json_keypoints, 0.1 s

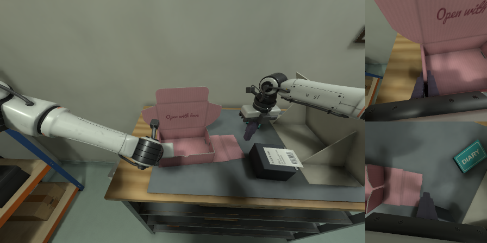R 550 -292 67, 0 -1 -100, 11 -99 1, 0. L 495 103 36, 57 6 -82, 10 -99 0, 9. Base. Head 0 42. Camera 152 0 521, 74 0 -67, 0 -100 0
{"right": {"points": [549.6, -291.4, 187.4, 549.2, -282.2, 67.3, 551.3, -302.1, 67.5]}, "left": {"points": [425.8, 95.6, 133.5, 496.2, 88.4, 35.5, 493.3, 117.3, 35.6]}, "base": [0.0, 0.0, 0.000], "head": [-0.001, 0.734]}

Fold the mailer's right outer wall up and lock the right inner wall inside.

{"right": {"points": [550.8, -291.4, 185.7, 550.1, -282.0, 65.6, 552.2, -302.3, 65.8]}, "left": {"points": [425.4, 96.2, 124.0, 494.7, 92.9, 25.6, 492.8, 112.9, 25.6]}, "base": [0.0, 0.1, 0.000]}
